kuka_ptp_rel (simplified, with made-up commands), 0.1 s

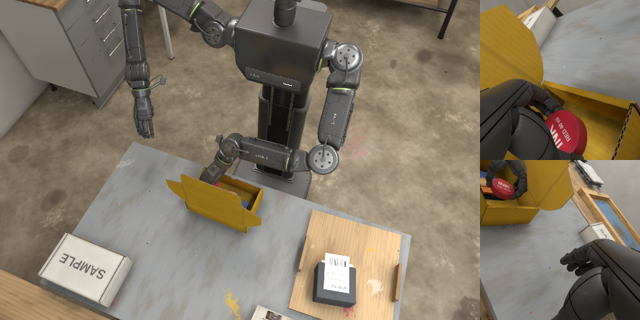R joints 16 116 -55 130 92 -9 -6, 341 -384 1046, 0 0 -100, 90 44 0, 81, tips 12 -11 103, 18 89 104, 3 89 105, -10 90 102, -24 87 86. L joints 58 11 -92 99 25 -68 64, 434 -114 942, -1 0 -100, -85 53 0, 49, tips 12 -8 105, 17 -69 105, 3 -71 105, -11 -66 102, -23 -66 92. Torso joints 856. Base. Camera 972 227 2109, -49 -20 -85, -37 93 -1

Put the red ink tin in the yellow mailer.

R: PTP_REL {A1 0.03, A2 0.01, A3 -0.01, A4 0.00, A5 0.10, A6 -0.02, A7 -0.10}
R: GRIP(80.0)
L: PTP_REL {A1 -0.59, A2 -0.41, A3 -1.13, A4 -1.79, A5 -0.94, A6 1.68, A7 0.69}
L: GRIP(34.0)
